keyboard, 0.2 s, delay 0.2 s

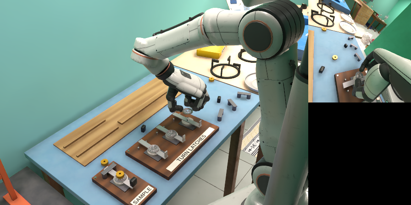R 92 676 904, 0 100 1, 100 0 10, 16, tips 24 40 155, 25 90 157, 9 64 89, -14 60 80, -31 59 72. Base. Camera 736, -2 57 82, 100 4 0

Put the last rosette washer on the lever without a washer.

> d1 f1 x15
